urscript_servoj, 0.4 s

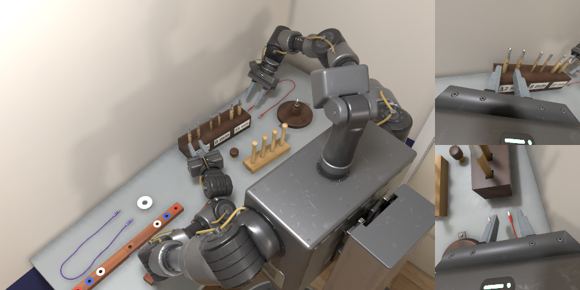R joints 86 34 -125 45 -46 56 -157, 628 -363 54, -4 57 -82, 100 7 0, 39. L joints 36 12 -91 102 63 -43 -163, 558 -25 102, 93 -33 -17, -34 -94 0, 26. Torso joints 744. Base. Camera -201 540 1246, 48 -42 -77, -65 -76 1
servoj([1.5028, 0.5937, -2.1748, 0.7774, -0.8080, 0.9827, -2.7435]) # right
rq_move(165) # right
servoj([0.6339, 0.2168, -1.5865, 1.7792, 1.1074, -0.7503, -2.8517]) # left
rq_move(195) # left
set_torso([0.744])
set_base([0.000, 0.000, 0.0000])

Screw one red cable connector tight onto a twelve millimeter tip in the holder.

servoj([1.4966, 0.5847, -2.1844, 0.7629, -0.7982, 0.9899, -2.7503]) # right
servoj([0.6375, 0.2127, -1.5824, 1.7630, 1.0994, -0.7490, -2.8398]) # left
set_base([0.000, 0.000, -0.0004])
